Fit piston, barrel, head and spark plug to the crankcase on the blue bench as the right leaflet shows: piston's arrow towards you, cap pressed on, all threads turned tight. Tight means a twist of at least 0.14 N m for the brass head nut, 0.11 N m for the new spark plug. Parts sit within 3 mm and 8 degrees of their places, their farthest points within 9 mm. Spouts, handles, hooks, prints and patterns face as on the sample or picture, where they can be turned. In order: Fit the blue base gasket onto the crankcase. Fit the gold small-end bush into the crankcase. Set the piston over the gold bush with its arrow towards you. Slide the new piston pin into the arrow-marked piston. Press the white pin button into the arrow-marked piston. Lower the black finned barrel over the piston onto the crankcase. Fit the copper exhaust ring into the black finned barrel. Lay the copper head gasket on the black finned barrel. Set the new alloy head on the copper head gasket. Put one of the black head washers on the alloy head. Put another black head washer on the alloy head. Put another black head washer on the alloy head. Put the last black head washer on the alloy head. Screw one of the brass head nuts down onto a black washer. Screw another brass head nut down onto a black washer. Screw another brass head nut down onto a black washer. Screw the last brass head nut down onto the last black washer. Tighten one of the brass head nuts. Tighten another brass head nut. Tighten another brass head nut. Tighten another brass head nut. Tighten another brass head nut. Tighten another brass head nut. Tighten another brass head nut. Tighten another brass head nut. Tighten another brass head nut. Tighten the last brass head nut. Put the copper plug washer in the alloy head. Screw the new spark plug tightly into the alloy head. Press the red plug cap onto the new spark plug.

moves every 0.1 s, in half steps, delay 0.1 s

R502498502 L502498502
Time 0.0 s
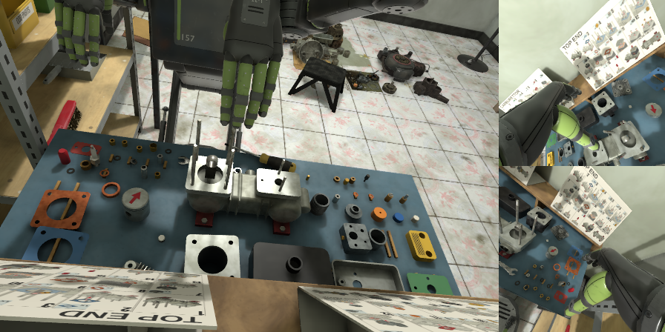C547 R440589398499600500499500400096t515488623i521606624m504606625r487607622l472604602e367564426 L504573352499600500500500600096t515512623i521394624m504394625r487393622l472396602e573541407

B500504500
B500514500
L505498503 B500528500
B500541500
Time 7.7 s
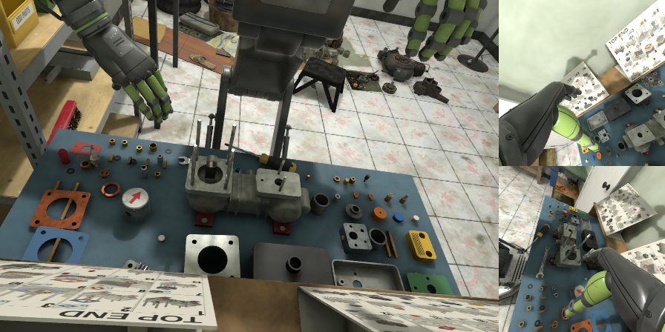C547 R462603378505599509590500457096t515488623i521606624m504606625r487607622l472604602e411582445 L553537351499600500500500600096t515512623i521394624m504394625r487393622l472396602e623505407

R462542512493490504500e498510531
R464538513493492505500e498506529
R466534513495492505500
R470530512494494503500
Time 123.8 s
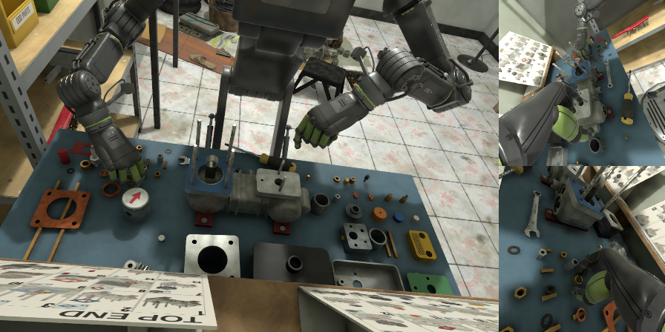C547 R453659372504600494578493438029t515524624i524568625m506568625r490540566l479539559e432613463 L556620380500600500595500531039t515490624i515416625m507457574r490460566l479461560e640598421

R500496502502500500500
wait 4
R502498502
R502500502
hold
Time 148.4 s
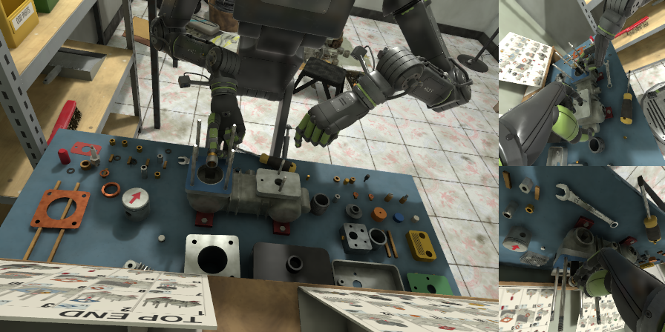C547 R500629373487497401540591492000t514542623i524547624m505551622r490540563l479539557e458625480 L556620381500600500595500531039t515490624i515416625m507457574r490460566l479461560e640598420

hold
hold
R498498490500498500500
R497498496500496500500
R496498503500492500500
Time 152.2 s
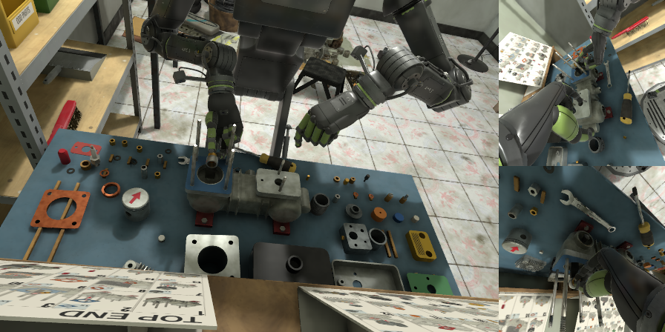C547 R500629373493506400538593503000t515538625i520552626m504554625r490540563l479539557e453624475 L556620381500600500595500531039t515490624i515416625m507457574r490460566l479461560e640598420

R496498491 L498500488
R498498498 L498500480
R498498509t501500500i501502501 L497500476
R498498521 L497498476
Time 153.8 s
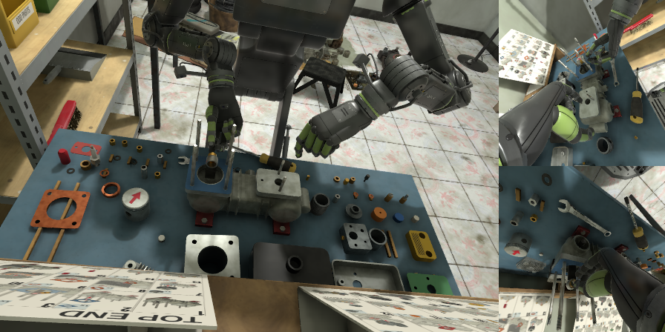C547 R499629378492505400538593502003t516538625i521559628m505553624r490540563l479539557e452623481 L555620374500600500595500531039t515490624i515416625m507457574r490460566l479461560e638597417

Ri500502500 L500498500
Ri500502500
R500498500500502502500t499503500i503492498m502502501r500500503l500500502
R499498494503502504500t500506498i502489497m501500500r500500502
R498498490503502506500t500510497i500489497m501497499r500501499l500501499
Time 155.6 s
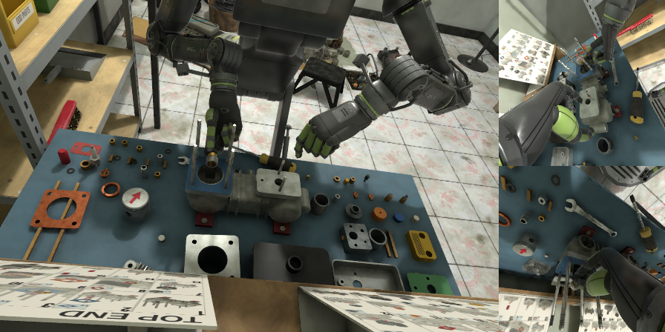C547 R498629375488513402529595509000t515542624i524551626m506552625r490542560l478540555e458626473 L555620374500600500595500531039t515490624i515416625m507457574r490460566l479461560e638597417

R502492491536496509500e535508420
R502496491m500499500e515500464
R500498490502500500500t501505499i499497499m500498500e505500485
R499500486t501509497i499495498m500496499l500500499
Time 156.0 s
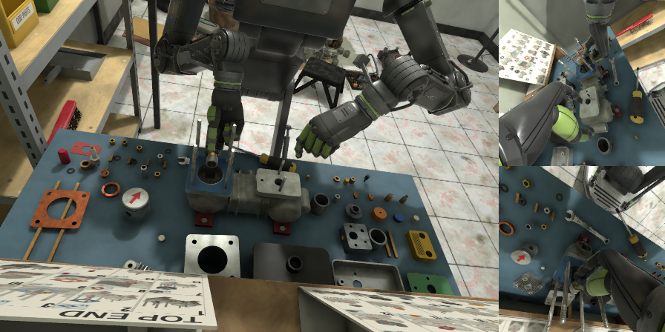C547 R499629374489538408522591535000t515543624i524551626m506551624r490542560l478540555e465628457 L556620374500600500595500531039t515490624i515416625m507457574r490460566l479461560e637597417

R499502484t501510497i499494498r499501498l500501498
R498502482
R497500482m499496499r500501497l500501498
R497498482l500501498
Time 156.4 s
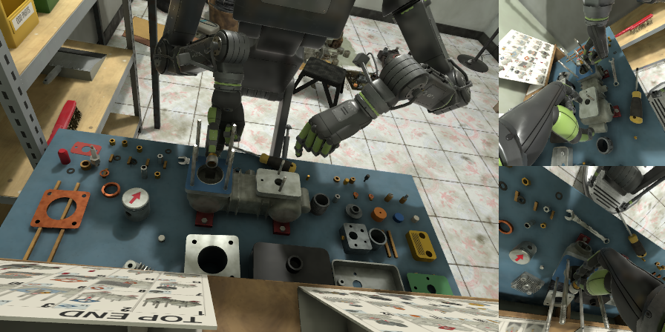C547 R499629373490538408522591536000t515544624i524551626m507551623r490543558l478541553e465628456 L556620374500600500595500531039t515490624i515416625m507457574r490460566l479461560e638597417

hold
Rr500500499
hold
hold
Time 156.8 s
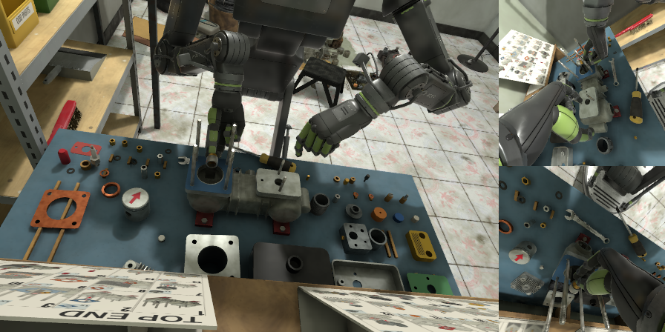C547 R500629373490539408522591536000t515545624i524551626m506551623r490543556l478542551e465628455 L556620374500600500595500531039t515490624i515416625m507457574r490460566l479461560e638597417

R493498485492500500500
R493500487485500499500
R495498493476504492500i498494497
R496496499469508488500
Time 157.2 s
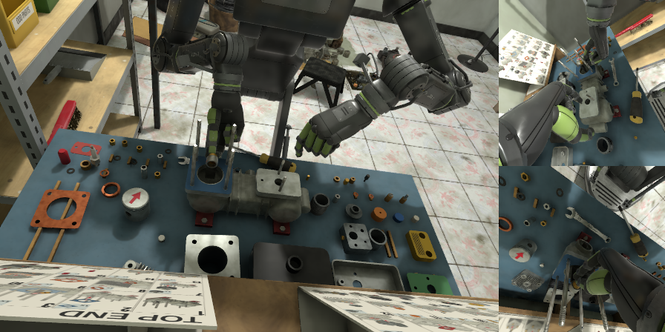C547 R500629373491531405525593528000t515545624i524550626m506552624r490543556l478542551e462628461 L556620374500600500595500531039t515490624i515416625m507457574r490460566l479461560e638597417

R498496500465510487500e492496573
R500494498465510487500
R499494496478506492500
Rt501508497
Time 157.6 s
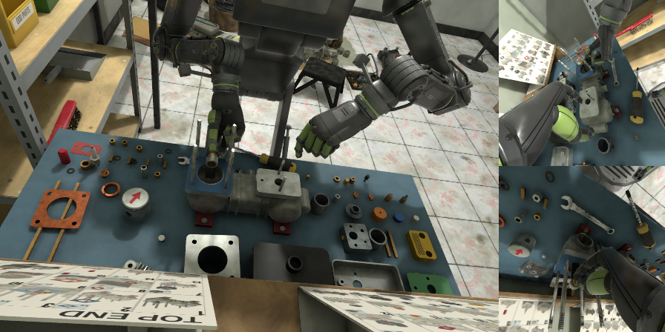C547 R500629374487512402534594507000t515545623i524551625m506553625r490543556l478542551e461627473 L556620374500600500595500531039t515490624i515416625m507457574r490460566l479461560e638597417

R497492494496502499500
hold
hold
R495492493496484499500
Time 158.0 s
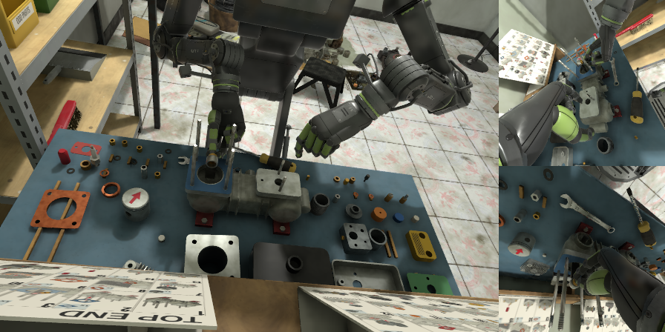C547 R500629374487511402534594506000t515545623i524551625m506553625r490543556l478542551e461627474 L556620374500600500595500531039t515490624i515416625m507457574r490460566l479461560e638597417

R492490491496470499500
R491490487498474498500
R493490485498486498500
R494492481498494500500
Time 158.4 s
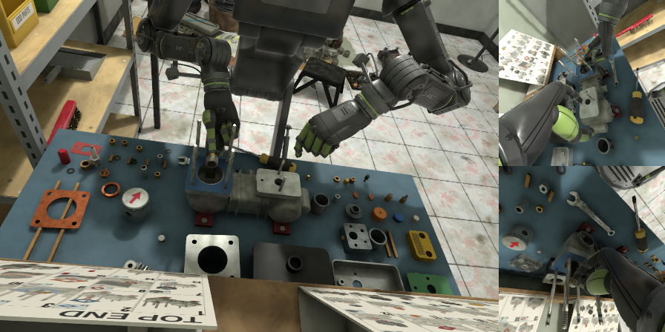C547 R499628373503511401533594511000t515546623i525551625m506552625r490543556l478542551e450624472 L555620374500600500595500531039t515490624i515416625m507457574r490460566l479461560e638597417

R496492478
R496492478496500501500
hold
hold
R498496480496498501500
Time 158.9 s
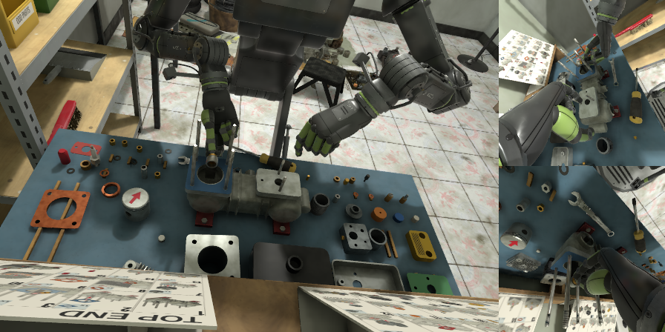C547 R499628373505512401533594513000t515546623i525551625m506552625r490543556l478542551e448623471 L555620374500600500595500531039t515490624i515416625m507457574r490460566l479461560e638597417

R498500482
R500500482496508501500e526510499
R504498481498516500500e549520499
R504496481498514500500e540516494
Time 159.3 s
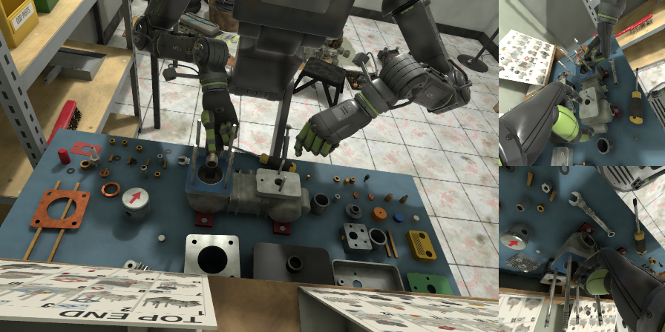C547 R499628373504511401533594512000t515545623i524550625m506551625r490543556l478542551e450623471 L555620374500600500595500531039t515490624i515416625m507457574r490460566l479461560e638597417

R502496481496508501500e521510492
R500496482496504499500e509506492
hold
hold
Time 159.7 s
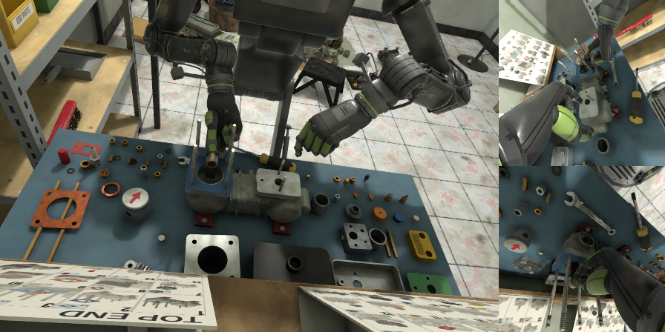C547 R500629373496511401533594510000t515545623i524549625m506550624r490543556l478542551e455625472 L555620374500600500595500531039t515490624i515416625m507457574r490460566l479461560e638597417

R498496482498502500500
R497496482
R492496481498494500500
R490496482498484498500
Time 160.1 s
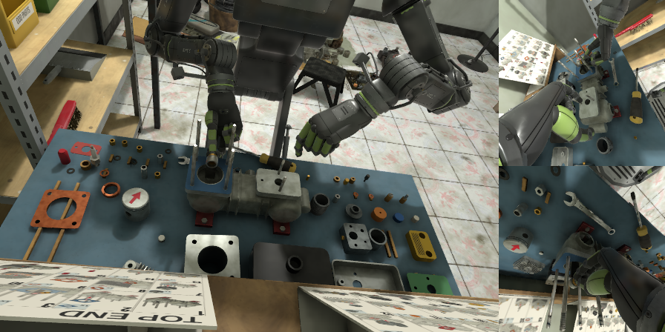C547 R500629373498512401533594510000t515545624i524549625m506550624r490543556l478542551e454625472 L556620374500600500595500531039t515490624i515416625m507457574r490460566l479461560e638597417

R490496480496486499500
R492498479496492501500
hold
hold
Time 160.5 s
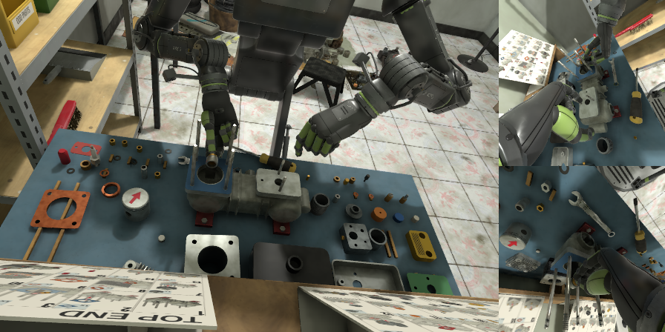C547 R499629373506511401533594513000t515545623i524549625m506551624r490543556l478542551e448623471 L556620374500600500595500531039t515490624i515416625m507457574r490460566l479461560e638597417

R496494478498496500500
R497494476498494500500
R499494476496504501500
R503494475496516501500
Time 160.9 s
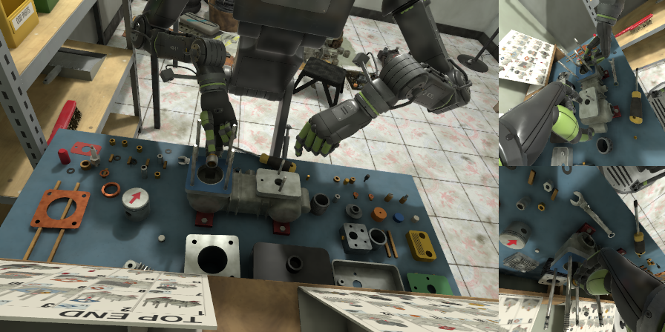C547 R499629373507512401532594513000t515545623i524549625m506551624r490543556l478542551e448623471 L555620374500600500595500531039t515490624i515416625m507457574r490460566l479461560e637597417

R505494473496518501500
R505494473496514499500
R499496474496502499500
R495498476496488501500
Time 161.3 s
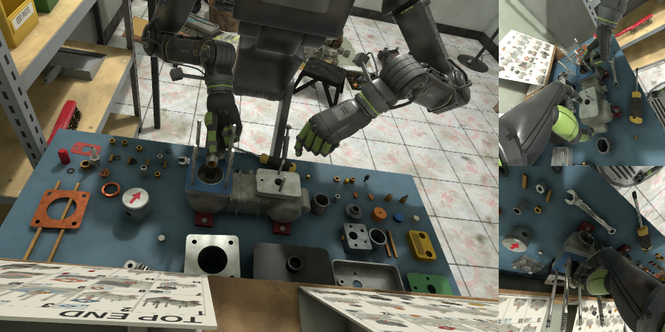C547 R500629372498512401534594510000t515544624i524549624m506550624r490543556l478542551e454625470 L555620374500600500595500531039t515490624i515416625m507457574r490460566l479461560e637597417

R492496479496482501500i498496499
R492496479498482500500e463484487
R494494479
Rm500496498
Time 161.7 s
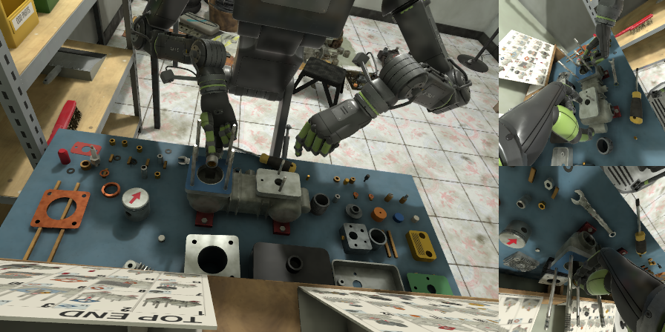C547 R499629372509512401532594514000t514544624i523549625m506550625r490543556l478542551e447622470 L555620374500600500595500531039t515490624i515416625m507457574r490460566l479461560e637597417

hold
R498496478496500499500
hold
hold
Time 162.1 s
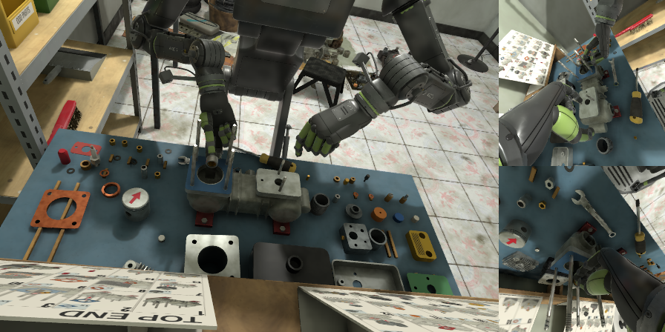C547 R499629372509512401532594514000t514544624i523549625m506550625r490543556l478542551e446622470 L555620374500600500595500531039t515490624i515416625m507457574r490460566l479461560e637597417

R502496477496510501500
R504496477496518501500
R503496475496518501500
R501496473496512501500
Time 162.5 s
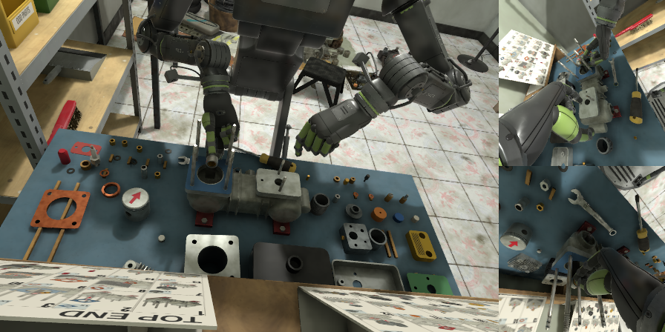C547 R499629372501512401533594511000t514544624i523548625m506550624r490543556l478542551e451624470 L555620374500600500595500531039t515490624i515416625m507457574r490460566l479461560e637597417

hold
R499496476498502498500
R497496476
hold
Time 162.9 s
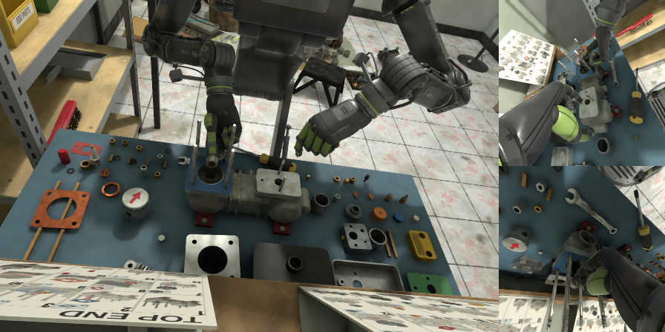C547 R500629371497512401534594510000t514544624i523548625m506550624r490543556l478542551e454625470 L555620374500600500595500531039t515490624i515416625m507457574r490460566l479461560e637597417

R498496480
R498496492
R498496509
R499496525
R501498536
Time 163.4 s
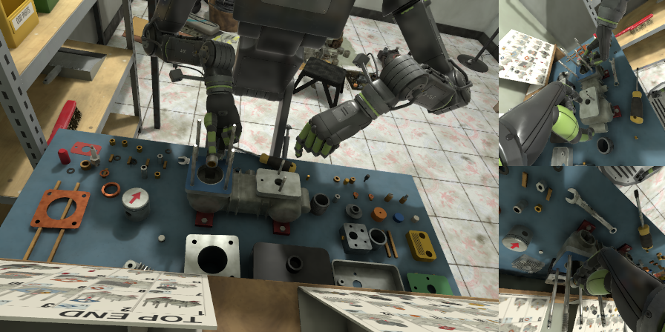C547 R499629372497511401534594509000t515544624i523550625m506551624r490543556l478542551e453624473 L556620373500600500595500531039t515490624i515416625m507457574r490460566l479461560e638597417

R502498540e502494540
R501496538
R500498522
hold
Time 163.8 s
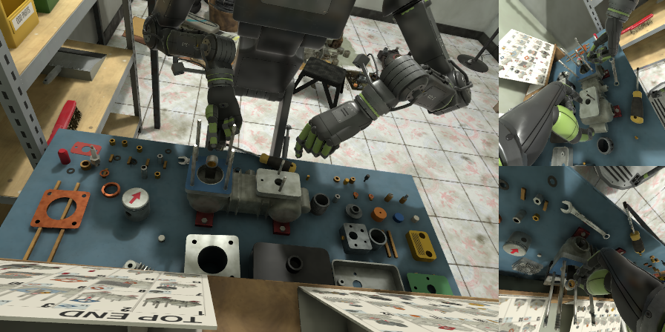C547 R500628380497511401534594509000t515544624i523550625m506551624r490543556l478542551e453623480 L556620374500600500595500531039t515490624i515416625m507457574r490460566l479461560e638597417

hold
Rt501502499i500498499m500499500r500501499l500500499
R498500502500502500500t501501499i500499499m500499500r499500500l500499500 L499498504
R496506509503508493500t500491501i501508502m500509502r500499502l501499502 L499498516
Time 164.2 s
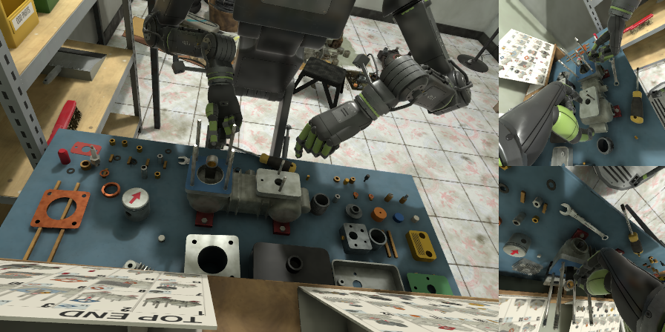C547 R500629380497511401534594509000t515544624i524550625m506551625r490543556l478542551e453623480 L556620373500600500595500531039t515490624i515416625m507457574r490460566l479461560e638597417

R491514516509516486500t499474502i503524503m500526502r500499503l502497504 L502498530
R484522523516524477500t500464501i501531501m500534501r500499505l500499505 L503498534
R479528527519530470500t500471500i500529498m500527499r500499504l500499504 L501498528
R470528522520536468500i498517497 L500498518502500500500
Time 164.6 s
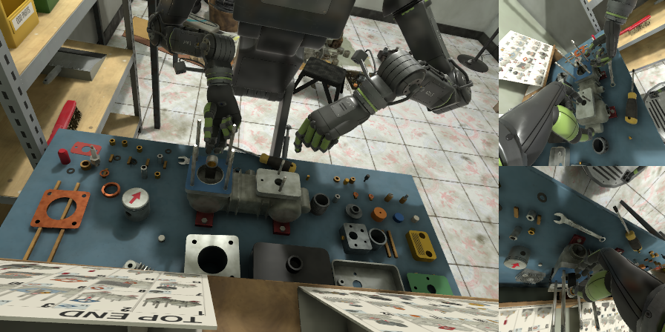C547 R496633384485520403547587511049t515514626i526577628m506580627r490542561l478540555e457623486 L556620379500600500595500531039t515490624i515416625m507457574r490460566l479461560e640598420

R462524516522538467500t500494499r500500502l501500502e532504516
R454514507524538465500r500500502e527508501
R447504500524538465500i499501500r500500502l500500502e517510484
R442490495524538465500r500500502e510512469
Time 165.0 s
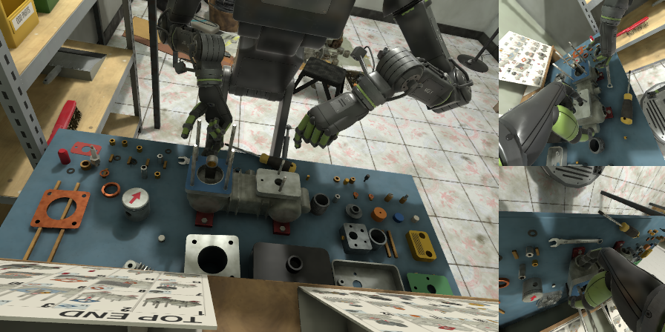C547 R487639387467543416571570508069t515505624i524589625m506589626r490541563l479539558e462624487 L556620381500600501595500531039t515490624i515416625m507457574r490460566l479461560e640598420

R440480496524538465500e508514458
R442470497522538465500r500499501l501500501
R445468499522538465500r500499501
R449480481524538465500e488508427
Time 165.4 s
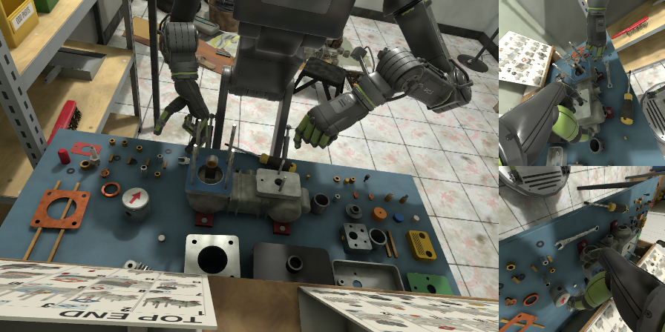C547 R474635387461566436588548496070t515505624i524589625m506589626r490541565l479539559e464627476 L556620380500600501595499531039t515490624i515416625m507457574r490460566l479461560e640597420

R453496460524538467500e476502419
R457504447522538467500e487500413
R464506442522538465500e499500413
R473508436524538465500e486490419
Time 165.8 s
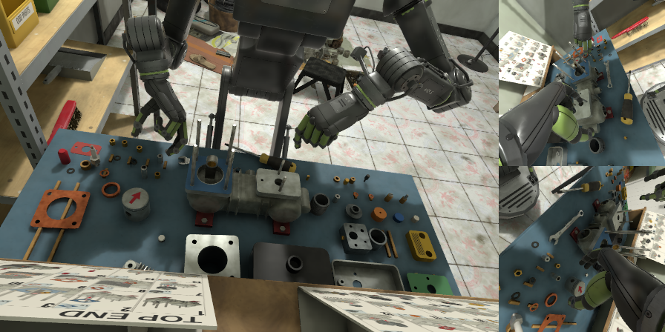C547 R465635378466586461594526477070t515504624i523589625m506589626r490540566l479539560e461628458 L555620380500600501595499531039t515490624i515416625m507457574r490460566l479461560e640598420

R481510432522538465500e487484421 L500498502
R485510432522538467500e505486422
R490512431522538467500
R495510436519534470500
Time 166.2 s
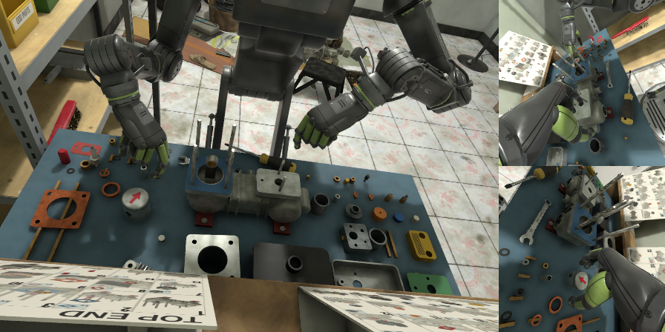C547 R461638364483598485588508453070t515504624i523589625m506589626r490540566l479539560e461624440 L555620380500600501595499531039t515490624i515416625m507457574r490460566l479461560e640598420

R497512445515528475500
R497520462511520484500
R497528476506514489500
R498520490
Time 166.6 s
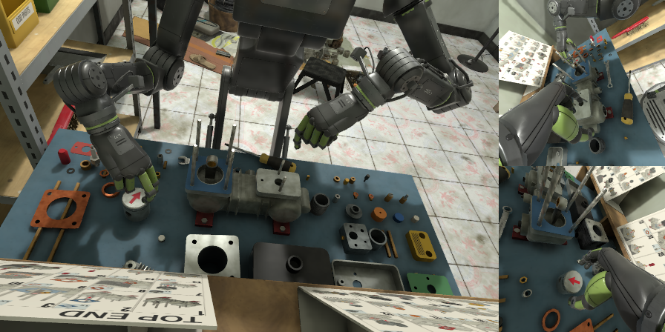C547 R461642353499600499578500438070t515504624i523589625m506589626r490540566l479539560e463621431 L555620380500600501595499531039t515490624i515416625m507457574r490460566l479461560e640598420

hold
hold
hold
R500498502500500500500
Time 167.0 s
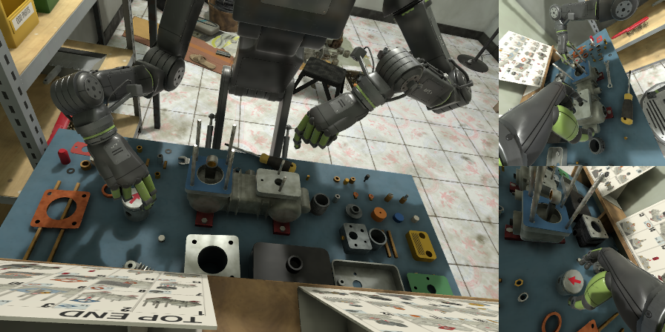C547 R461644352501600499577499436070t515504624i523589625m506589626r490540566l479539560e463621431 L555620380500600501595499531039t515490624i515416625m507457574r490460566l479461560e640598420

R502506502
R502518502
R502528502500498500500e488502513
R500530502e482500514
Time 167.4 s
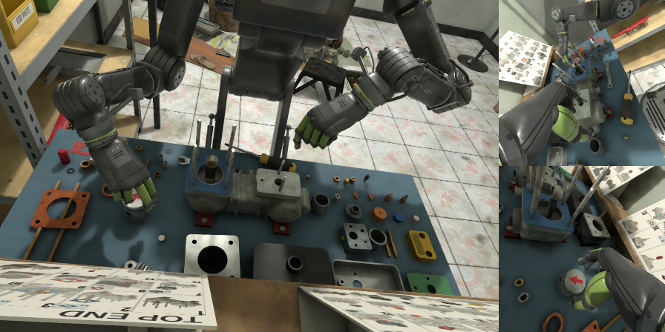C547 R462648352501600499577499437070t515504624i523589625m506589626r490540566l479539560e462622433 L556620380500600501595499531039t515490624i515416625m507457574r490460566l479461560e640598420

R498522502
R500508502
hold
hold
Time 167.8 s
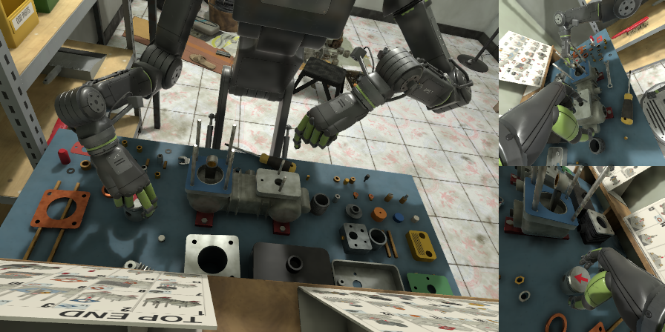C547 R462651352501600499578499437070t515504624i523589625m506589626r490540566l479539560e461622434 L555620380500600501595499531039t515490624i515416625m507457574r490460566l479461560e640597420

R500498502
Rt500505500i500494500m500495499
hold
Rt500505500i500495500m500495500
Rt500505500i500495500m500495500
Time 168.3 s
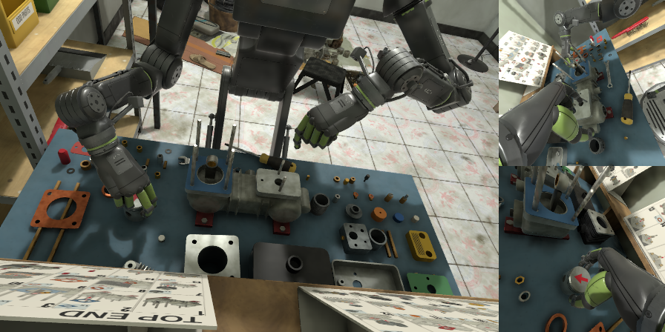C547 R462651352501600499578499437061t515509624i523584625m506584625r490540566l479539560e461622434 L555620380500600501595499531039t515490624i515416625m507457574r490460566l479461560e640598420

Ri500495500m500495500
Rt500504500i500495500m500495500
Rt500504500i500499500m500495500
Rt500501500m501500500
Rt501511499i500495500m500496499r500500499l500500499
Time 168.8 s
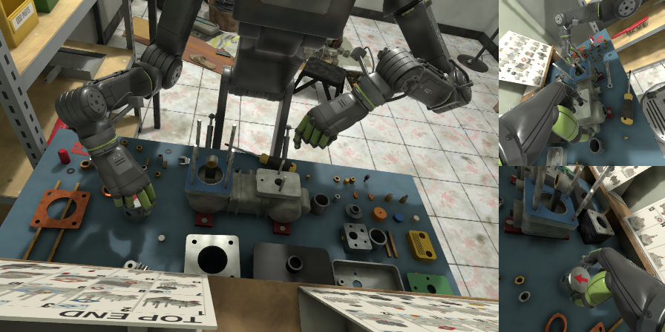C547 R462651352501600499578499437052t515513624i524579625m507579625r490540566l479539559e461622434 L555620380500600501595499531039t515490624i515416625m507457574r490460566l479461560e640598420

Rt501522497i499489499m500491498r500500497l500500497
Rt502529494i499486498m499486497
Ri499486498r500500497l501500497
R500492502t502530493i499484497m499485496r500500497
R500484502m500485496l501501498
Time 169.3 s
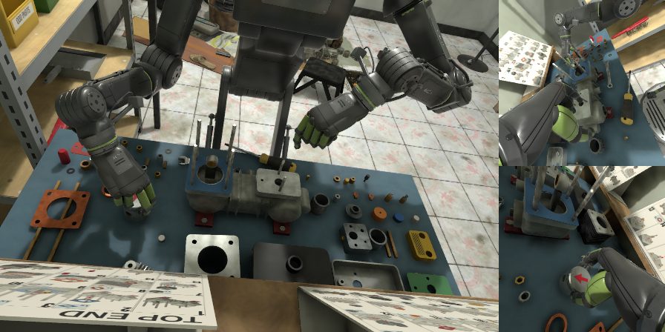C547 R462651352501600499578499437049t515515624i524579625m506578625r490540562l479539556e461622434 L555620380500600501595499531039t515490624i515416625m507457574r490460566l479461560e640598420

R500474502r500500497l500500498
R500466502
R500468500r500501497l500500498
R500482502
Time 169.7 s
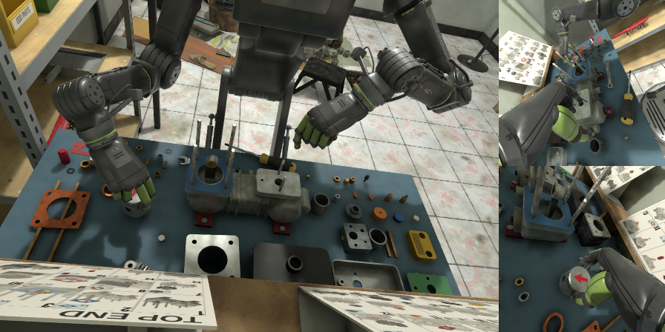C547 R462645352501600499578499437049t515515624i524578625m506578625r490540559l479540553e460621433 L555620380500600501595499531039t515490624i515416625m507457574r490460566l479461560e640597420

hold
Rr499501499l500501499
hold
R504482501
R509454504500496500500t503530493r500501499l500501499
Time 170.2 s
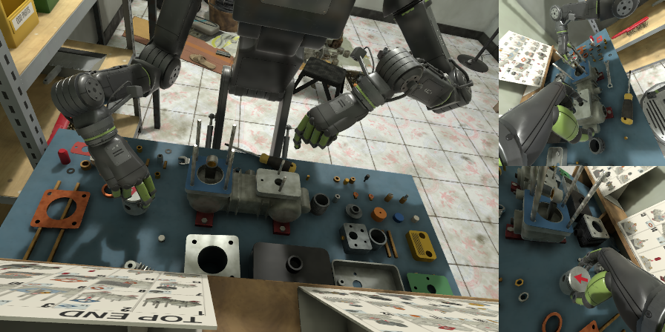C547 R462645352501600499578499437049t515515624i524578625m506578625r490542557l478541552e460621432 L555620380500600501595499531039t515490624i515416625m507457574r490460566l479461560e640598420

R516426507500490500500
R520406508500488500500e469476476
R522396508500488500500e442466477
R522392510500488500500e432454475
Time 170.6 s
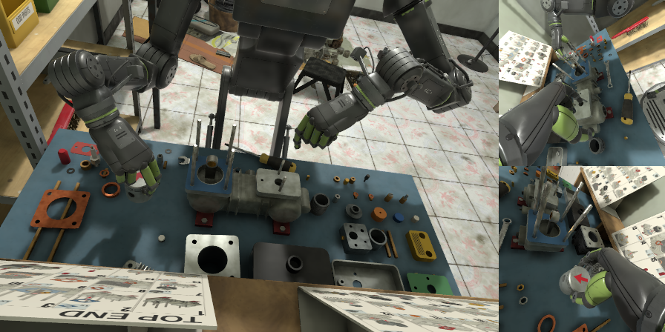C547 R465628354500600499582499443049t515515624i524578625m506578625r490542556l478542551e453616428 L555620380500600501595499531039t515490624i515416625m507457574r490460566l479461560e640598420

R522392510500488500500e433446470
R522392510500488498500e435436468
R531398512502486498500e440432467
R544404518500486500500e451432467
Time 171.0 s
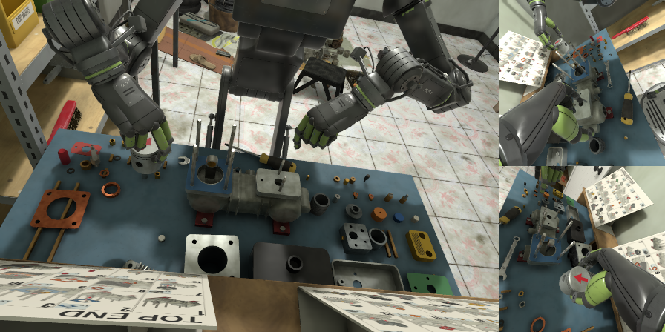C547 R470605356500600499587500451049t515515624i524578625m506578625r490542556l478542551e439603421 L555620380500600501595499531039t515490624i515416625m507457574r490460566l479461560e640598420

R563422522500486500500e464440472
R585448528500486498500e475452478
R596476532500486498500e487468484
R600500533502486498500e511492482
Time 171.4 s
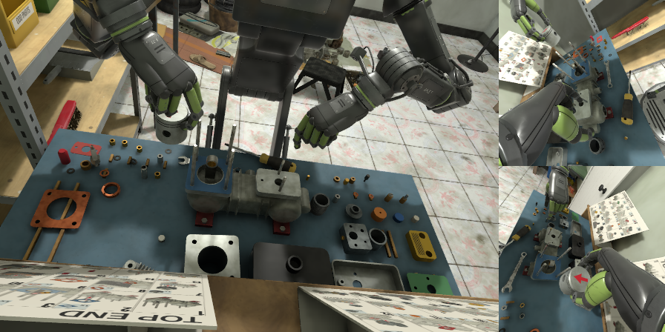C547 R485592361499600499592500461049t515515624i524578625m506578625r490542556l478542551e434592416 L555620380500600501595499531039t515490624i515416625m507457574r490460566l479461560e640598420

R581532527500486498500
R550568517500486498500
R520584508500488498500
R505576503
